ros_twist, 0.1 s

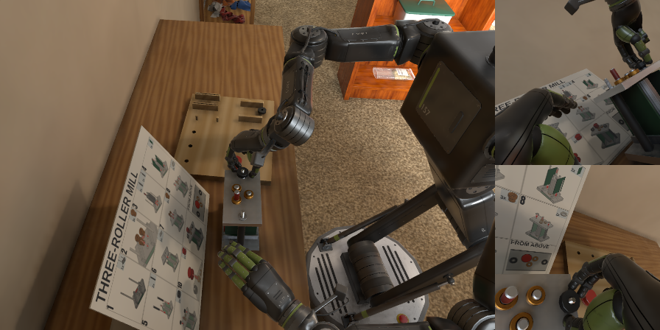R 547 -26 158, 0 0 -100, 72 -70 0, 30, tips 13 24 124, 25 70 126, 7 67 125, -10 43 57, -22 41 51. L 581 206 107, 44 -67 -60, -42 43 -80, 96, tips 15 12 123, 21 -106 124, 4 -106 125, -13 -107 122, -28 -104 102. Base. Camera 667 555 839, -14 -65 -74, -99 16 5

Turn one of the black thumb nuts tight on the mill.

right_twist: {linear: {x: 0.000, y: 0.000, z: 0.000}, angular: {x: 0.00, y: 0.00, z: 0.00}}
right_gripper: {position: 0.031}
right_thumb: {thumb_x: 0.005, thumb_y: 0.017, thumb_z: 0.008}
right_index: {index_x: -0.006, index_y: -0.010, index_z: 0.001}
right_middle: {middle_x: 0.000, middle_y: 0.000, middle_z: 0.000}
right_ring: {ring_x: 0.005, ring_y: -0.019, ring_z: 0.014}
right_little: {little_x: 0.000, little_y: 0.000, little_z: 0.000}
left_twist: {linear: {x: 0.000, y: 0.000, z: 0.000}, angular: {x: 0.00, y: 0.00, z: 0.00}}
left_gripper: {position: 0.096}
left_thumb: {thumb_x: 0.000, thumb_y: 0.000, thumb_z: 0.000}
left_index: {index_x: 0.000, index_y: 0.000, index_z: 0.000}
left_middle: {middle_x: 0.000, middle_y: 0.000, middle_z: 0.000}
left_ring: {ring_x: 0.000, ring_y: 0.000, ring_z: 0.000}
left_little: {little_x: 0.000, little_y: 0.000, little_z: 0.000}
cmd_vel: {linear: {x: 0.000, y: 0.000}, angular: {z: 0.00}}
